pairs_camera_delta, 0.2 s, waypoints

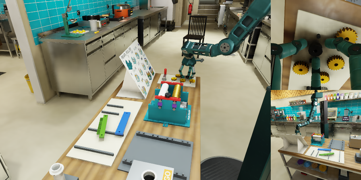R 379 -100 1405, 3 88 47, -52 41 -75, 39, tips 0 -28 152, 24 14 152, -24 14 152. Base. Camera 603, -3 -88 -47

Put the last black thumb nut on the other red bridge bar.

position x=+0 y=-1 z=+1 rotation rx=+0.0 ry=-0.1 rz=-0.2 grip=-1 thumb thumb_x=+0 thumb_y=+0 thumb_z=+0 index index_x=+0 index_y=+0 index_z=+0 middle middle_x=+1 middle_y=+0 middle_z=-1 | base forward=+0 left=+0 turn_left=-0.1
